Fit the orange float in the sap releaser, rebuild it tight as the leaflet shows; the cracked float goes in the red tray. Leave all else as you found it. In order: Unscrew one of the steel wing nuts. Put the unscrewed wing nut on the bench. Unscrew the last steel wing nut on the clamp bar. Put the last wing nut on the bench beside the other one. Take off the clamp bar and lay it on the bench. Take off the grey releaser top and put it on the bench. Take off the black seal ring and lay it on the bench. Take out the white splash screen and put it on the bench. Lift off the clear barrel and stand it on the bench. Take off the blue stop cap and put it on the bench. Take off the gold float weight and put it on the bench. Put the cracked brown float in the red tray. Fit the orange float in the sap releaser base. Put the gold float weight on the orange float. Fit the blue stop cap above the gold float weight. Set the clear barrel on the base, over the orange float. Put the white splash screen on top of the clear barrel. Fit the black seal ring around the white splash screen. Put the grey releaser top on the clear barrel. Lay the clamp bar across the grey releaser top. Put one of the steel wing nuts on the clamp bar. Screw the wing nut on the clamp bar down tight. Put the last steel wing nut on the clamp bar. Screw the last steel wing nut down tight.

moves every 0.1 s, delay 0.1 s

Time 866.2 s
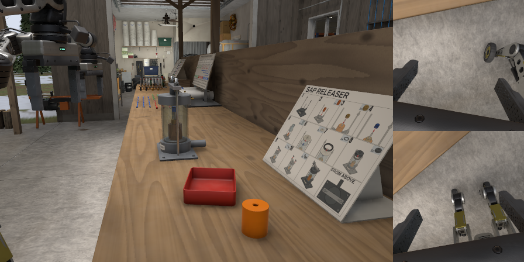C513 R421526404500600500478500403110e391488341 L391536540500600500478500403110e319485531

hold
R500497500 L500497500
R500491500e500491500 L500490500e500491500
R500484500e500483500 L500484500e500482500
R500483500e500481500 L500483500e500480500
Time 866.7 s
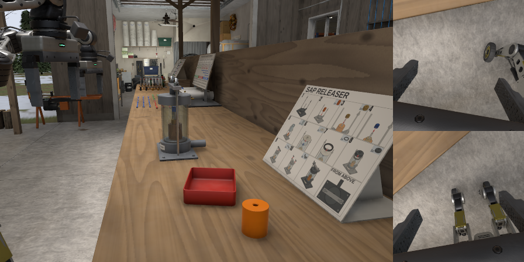C513 R421522404500600500478500403110e391484341 L391532540500600500478500403110e320481531

R500488500e500487500 L500488500e500487500
hold
hold
hold
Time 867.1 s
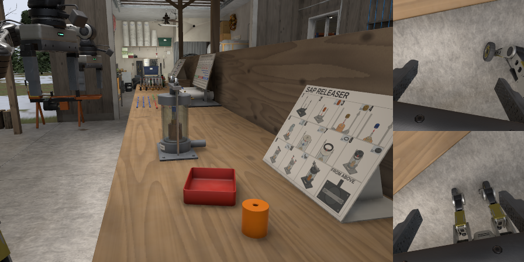C513 R421519404500600500478500403110e391481341 L391529540500600500478500403110e320478531

R501499500
R503500501500499498500
R507501503501498496500
R511502505502497494500
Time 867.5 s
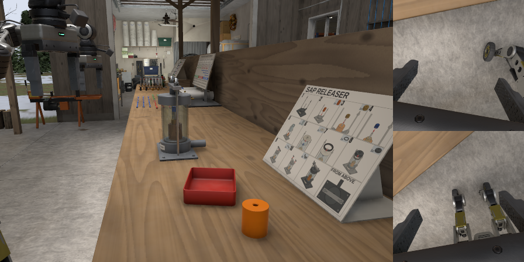C513 R423519404503600501479501402110e391481341 L391529540500600500478500403110e320478531

R515503507502496491500e500497501
R520503509502495489500e499495501
R524502510502493486500e499496501
R528500511502491483500e499496501
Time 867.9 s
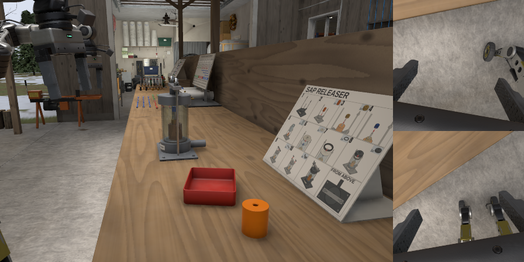C513 R431520408519598505488507401110e391480341 L391529540500600500478500403110e320478531

R531498513502488481500e499496501
R533495515501486479500e499496501
R535492517500484476500e499496501
R535487520498481474500e499495502
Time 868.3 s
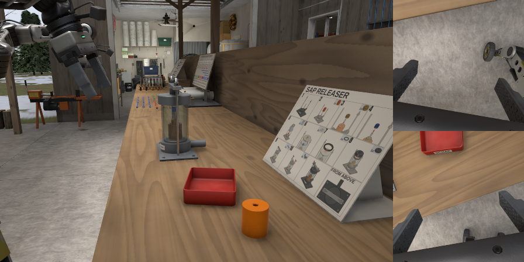C513 R446518415547588513511509401110e390478342 L391529540500600500478500403110e320478531

R534484522496478472500e499495502
R530480525494475470500e499496502
R525478528492472469500e498494502
R518476532490470468500e498493502
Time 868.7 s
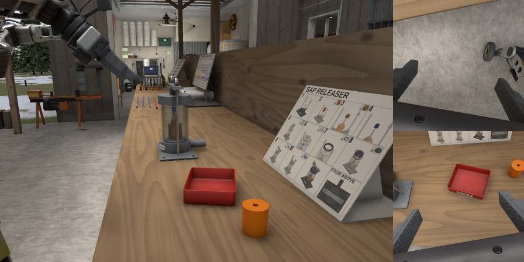C513 R459510426572563529546488412110e390475344 L391529540500600500478500403110e320478531

R509476536487468467500e498493502
R498479538485465466500e498494502
R488485539482463466500e498494503
R479492538480462466500e498494502
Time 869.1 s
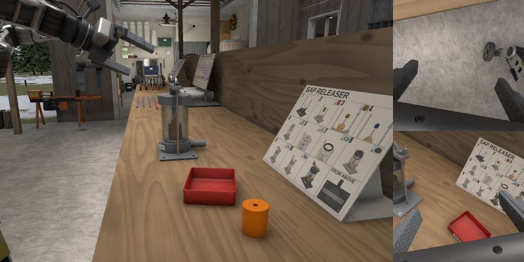C513 R459501442574535558565442451110e389472345 L391529540500600500478500403110e320478531

R471497534478461466500e498493502
R467501526477461466500e497493499
R469500516477463465500
R474498505478464464500
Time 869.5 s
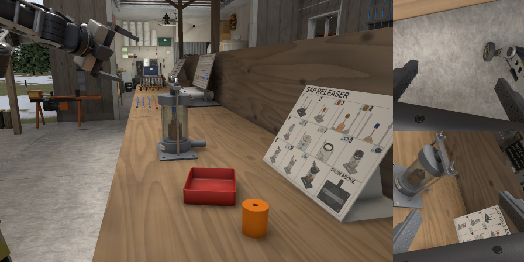C513 R446501453547527584535407510110e388469345 L391529540500600500478500403110e320477531

R480497493477466463500
R485498483477468463500
R488500475476469464500
R491505467475469467500
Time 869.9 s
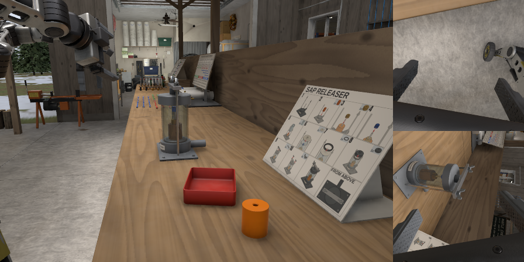C513 R438500447521539590467416544110e384464341 L391529540500600500478500403110e320477531

R494509460474470470500
R497512454474472473500
R500512449473474476500
R501511445473475480500
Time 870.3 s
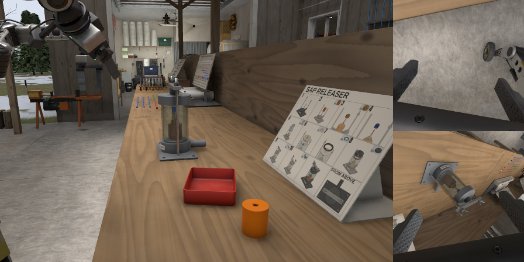C513 R437505427507567574420460544110e381460337 L391529540500600500478500403110e320477531

R502508442473477483500
R503506440474479487500
R502503440475482491500
R501500442477484494500e494496494
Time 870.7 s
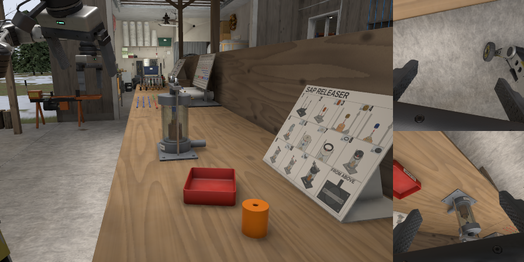C513 R438508401505589545403493524110e377457334 L391529540500600500478500403110e320477531

R500497445479486496500e495498494
R499495449481488498500e495497495
R498493454483490499500e495495497
R497492461485492500500e495496498
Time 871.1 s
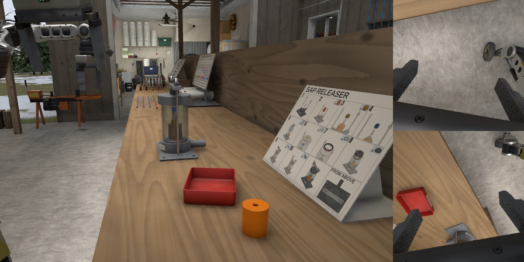C513 R438505378503598519400502506110e374455331 L391529540500600500478500403110e320478531

R497492467487494501500e497498498
R497493473490495501500
R497495479492497501500
R498496485494498501500
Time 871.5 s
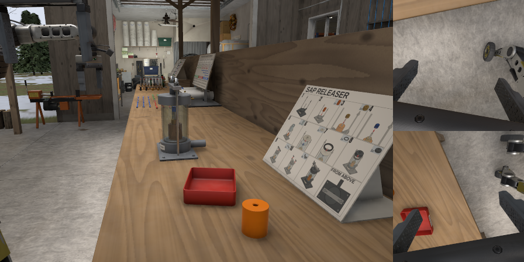C513 R437502365501600503400501498110e373454330 L391529540500600500478500403110e320478531

R499497492497499501500
hold
hold
hold
B500500502
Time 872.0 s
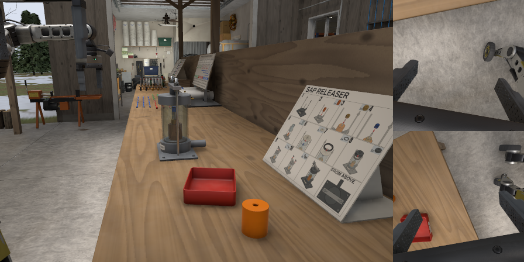C513 R437502363500600500400500497110e373454330 L391529540500600500478500403110e320478531

B500500508
B500500516
B500500525
R500500501 L499500501 B500500533
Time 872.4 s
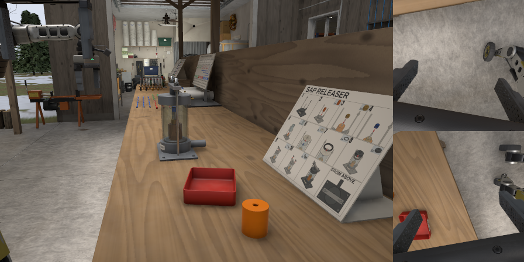C513 R439502369500600500400500492110e377454333 L385529543500600500482500402110e314478531

B500500541
R500500501 B500500549
B500500555
L499500500 B500500561
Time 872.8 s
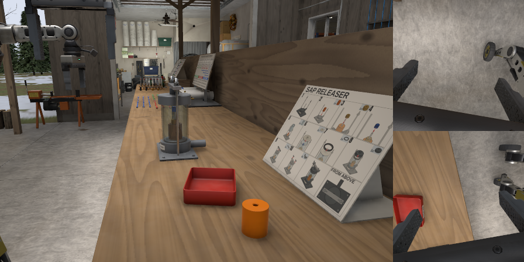C513 R444502386500600500402500478110e388454342 L366529551500600500497500400110e297478529

B500500567
R500500501500499500500 B500500571
B500500575
B500500578
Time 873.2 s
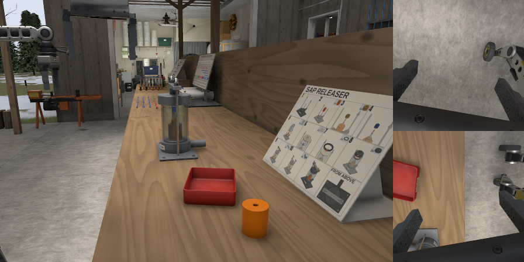C513 R447502414500600500410500457110e402454358 L335529557500600500518500402110e273478521

B500500580
L499500500 B500500581
B500500581
B500500581
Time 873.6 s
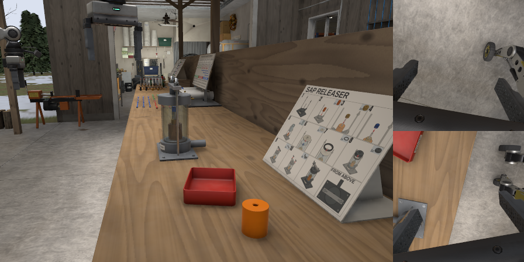C513 R443502445500600500423500436110e413454380 L299529556500600500542500409110e248478505

B500500579
B500500576
B500500572
B500500568
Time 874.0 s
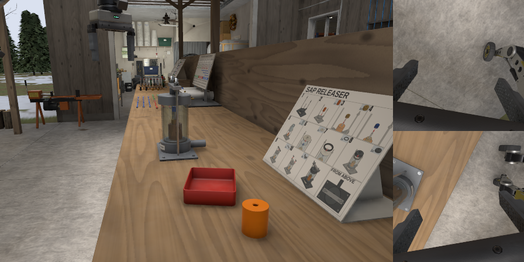C513 R433502472500600500440500420110e418454402 L267529547500600500562500421110e229478486

B500500564
B500500558
L501500501 B500500551
R501500499 B500500544
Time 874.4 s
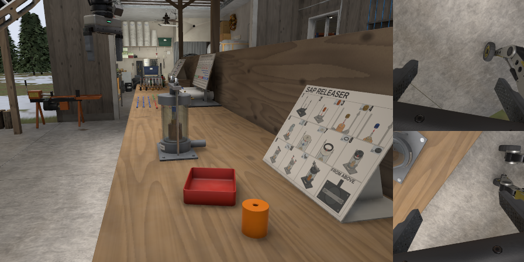C513 R421502491500600500455500410110e419454419 L244529535500600500575500434110e217478468

B500500536
B500500528
B500500520
R501500499500501500500 L501500500 B500500511
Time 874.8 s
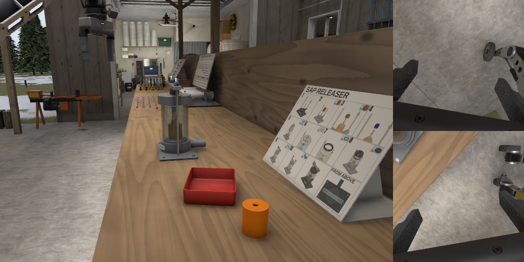C513 R413502500500600500464500407110e418454428 L233529528500600500581500441110e213478459

B502500503
B509500497
L501500501 B521500493
B533500489
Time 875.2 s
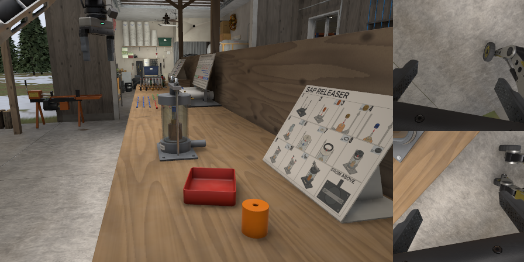C513 R416501502500600500463500407110e421454431 L236529531500600500580500440110e216478463

B544499485
B552499482
B559499481
B563499479
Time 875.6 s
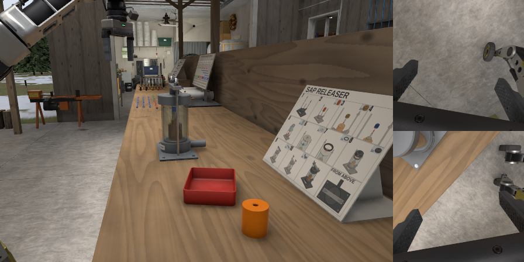C513 R434502515500600500458500409110e435454443 L256529553500600500577500436110e232478486

L501500501 B564499478
B562499479
R500500499 B558499481
B552499482
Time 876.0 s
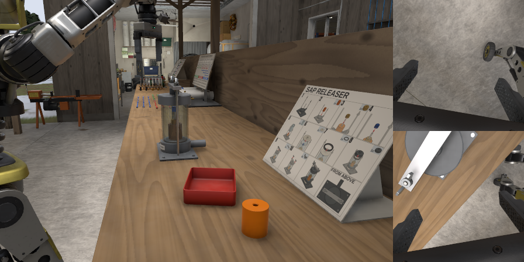C513 R457502529500600500452500412110e453454457 L282529579500600500573500432110e253478513

L499500499 B545499485
B535499488
B523500492
B511500496
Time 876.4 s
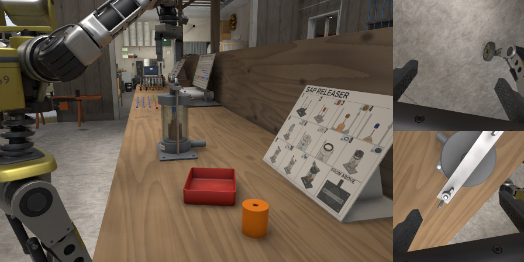C513 R472502537500600500449500414110e465454465 L298529593500600500570500429110e267477528

hold
hold
hold
R500500501
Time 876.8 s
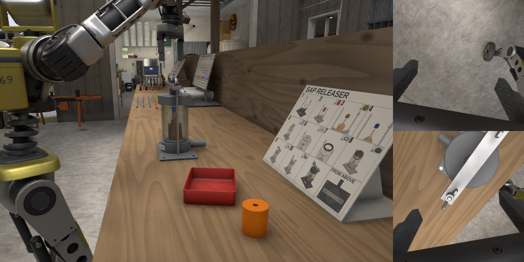C513 R472502537500600500449500414110e465454465 L298529593500600500570500429110e267478529

hold
hold
R495502505500499500500
R490504511500498500470
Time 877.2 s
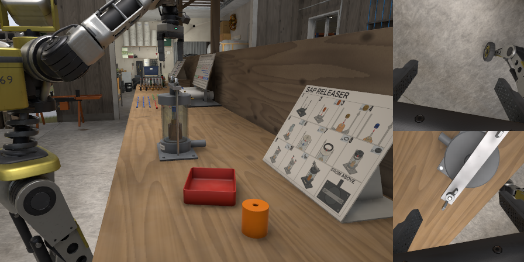C513 R471502538500600500449500414110e465454466 L299529594500600500570500429110e267478529

R484506517500497500500
R481507520500496500500
R483506517500496500500
R488504512
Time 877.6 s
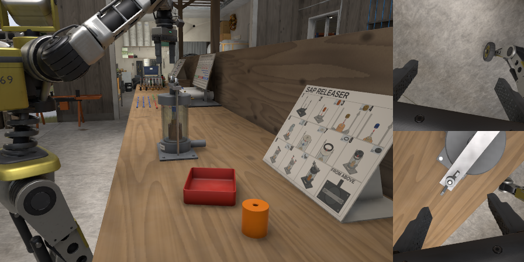C513 R464505545500600500454500411080e461456473 L299529594500600500570500429110e267478529

R494502506501499500500
hold
hold
R504504496500500500484
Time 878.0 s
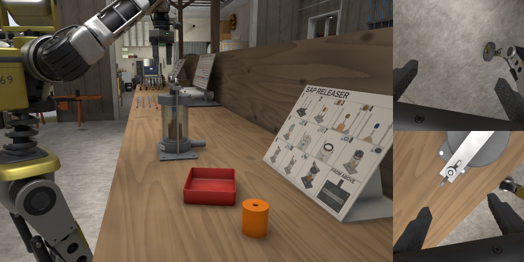C513 R462505547500600500455500411080e461456475 L299529594500600500570500429110e267478529

R509508491
R515513486
R519517483
R519518483e513503484
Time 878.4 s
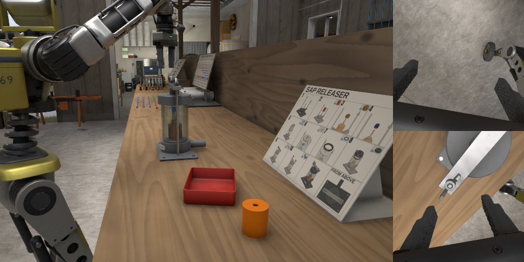C513 R468511541500600500455500411064e466457469 L299529594500600500570500429110e267478529

R517517485e510502486
R510517490
R503518497
R492512506
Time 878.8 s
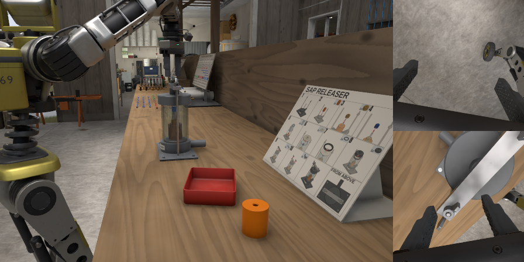C513 R473518537500600500455500411064e470459465 L299529594500600500570500429110e267478529

R483503512
R477499509
R476499501
R479500492
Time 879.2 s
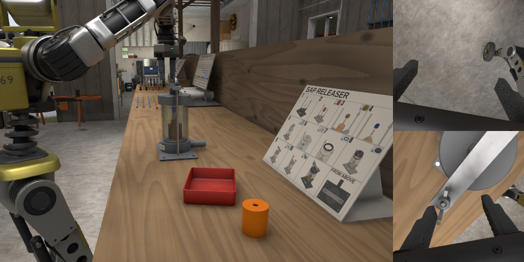C513 R465519540500600500454500411064e467458468 L299529594500600500570500429110e267478529

R486499485
R497499479
R508499478
R518500482e507499484
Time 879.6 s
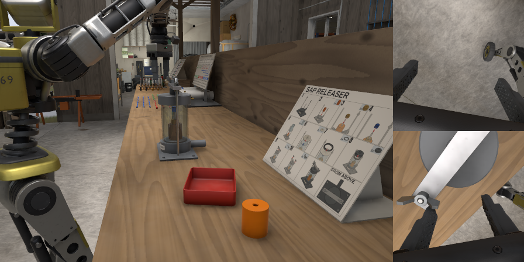C513 R462519533500600501455501411064e470456461 L298529594500600500570500429110e267478529

R524500489
R524500499499500500500
R521500508
R512500517
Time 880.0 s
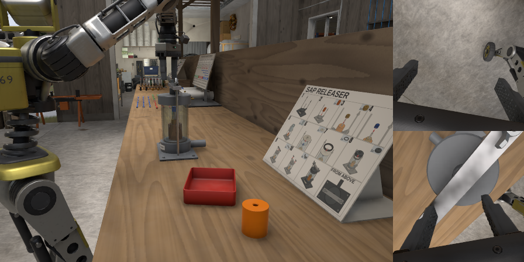C513 R472519531499600500455500411063e472458460 L299529594500600500570500429110e267477529

R503500521
R492500521
R483500517
R477500510
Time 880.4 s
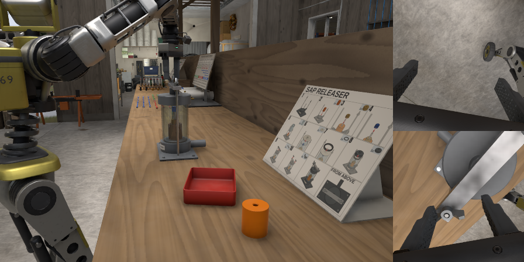C513 R470519539500600500455500411064e469460467 L299529594500600500570500429110e267477529

R475500501
R480500491e496490492
R488499484
R498499479
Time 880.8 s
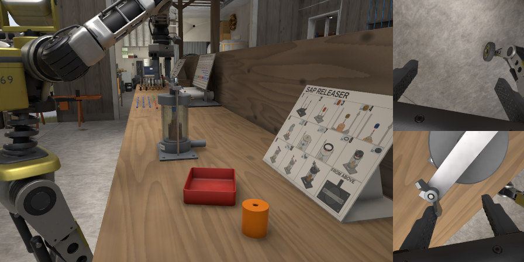C513 R461519537500600500455500411064e467456465 L299529594500600500570500429110e267478529

R508499478
R518500483
R524500490
R525500499
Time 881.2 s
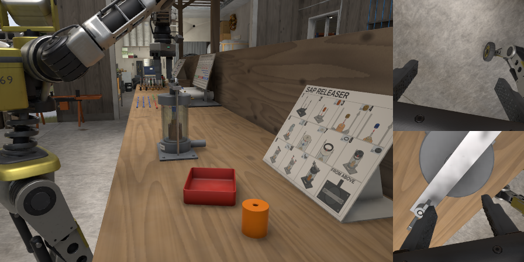C513 R467519530500600500455500411064e471457458 L298529594500600500570500429110e267478529

R521500509
R511501517
R501500521
R491500520
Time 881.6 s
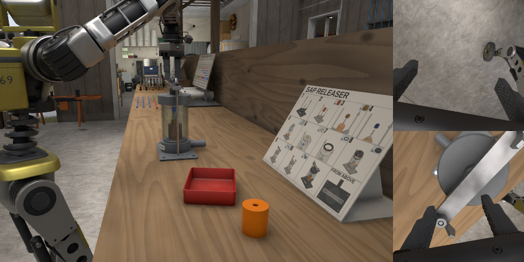C513 R472519536500600500455500411063e470460464 L299529594500600500570500429110e267478529

R482500517
R477500509e491494509
R475500500
R480500490
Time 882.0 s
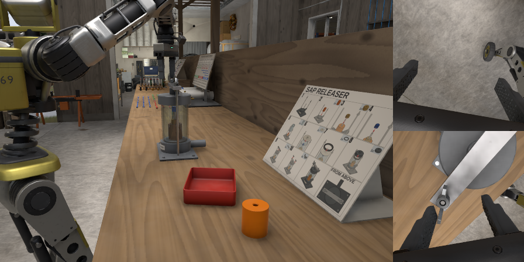C513 R464519540500600500455500411064e467458468 L299529594500600500570500429110e267477529

R488500484
R499500479
R509499479
R519499483
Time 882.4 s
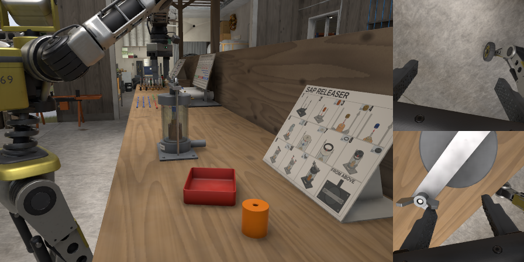C513 R463519532500600500455500411064e469456461 L298529594500600500570500429110e267477529

R525500490
R525500500
R520500510
R510500518e495503517
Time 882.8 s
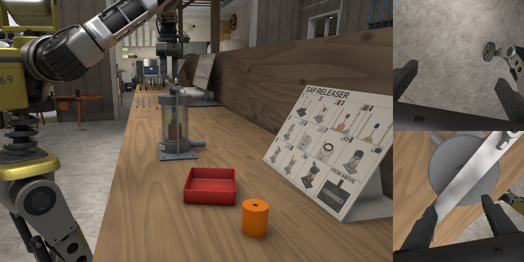C513 R472518532499600500455500411063e472459460 L299529594500600500570500429110e267477529

R500500521
R490500520
R483500517
R480500510
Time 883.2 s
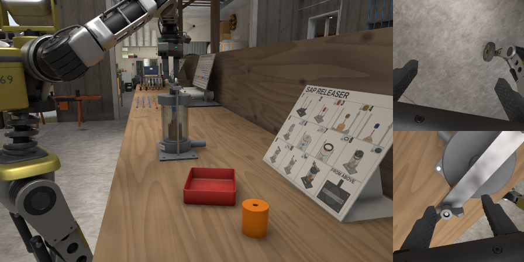C513 R469518540500600500455500411064e468459468 L299529594500600500570500429110e267477529

R482500503
R489500498
hold
R513502500
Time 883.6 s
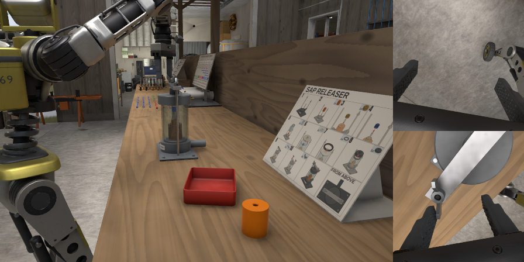C513 R464519540500600500455500411064e467458468 L299529594500600500570500429110e267477529

R528505502
R530508502
R523508501
R512505501
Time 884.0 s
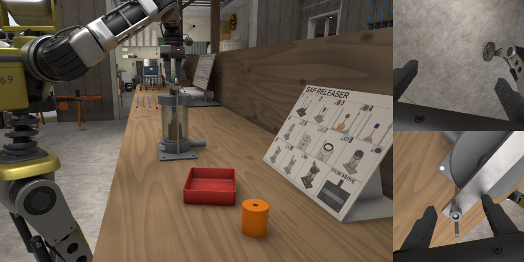C513 R475521541500600500455500411064e470462469 L299529594500600500570500429110e267477529

hold
hold
R500500500
R500500500500500500460
R500500500500500500460
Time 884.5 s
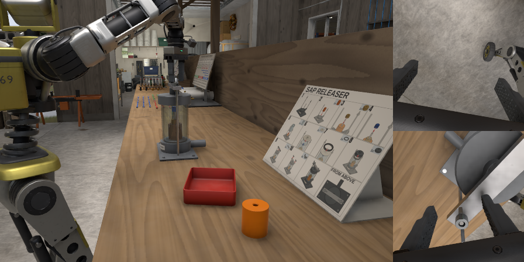C513 R476522541500600500455500411064e470463469 L299529594500600500570500429110e267477529

R500500500500500500460
R500500500500500500471
hold
hold
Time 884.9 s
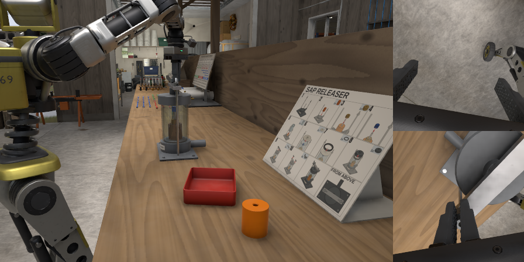C513 R476522541500600500455500411004e470463469 L299529594500600500570500429110e267477529

R500500500500499500500
R500500501500493500500
R501500502500486500500
R501499502500483500500e499501503
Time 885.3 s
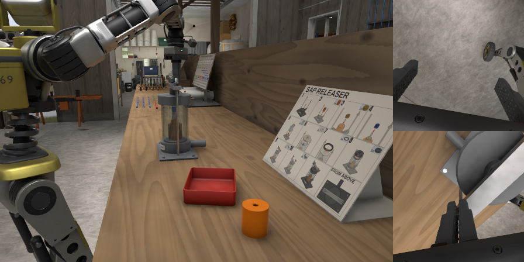C513 R476522541500600500462500408004e470464470 L299529594500600500570500429110e267477529

R500499502500483500500
R500499503500483500500
R500499503499483500500
R500498503499483500500
